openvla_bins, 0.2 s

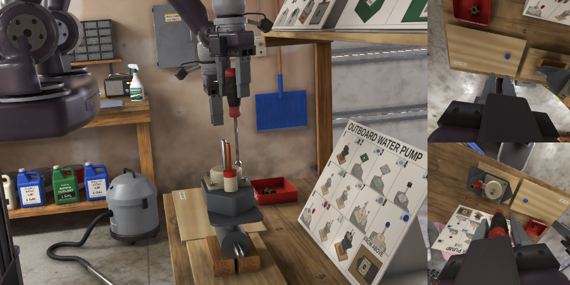R 44 -110 1065, 6 97 22, -63 -13 77, 47. L 9 -60 1329, 8 97 23, 14 22 -97, 19. Base. Camera 533, -7 -97 -23

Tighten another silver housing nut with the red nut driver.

128 128 128 128 128 128 130 128 128 128 128 128 128 51 128 128 128
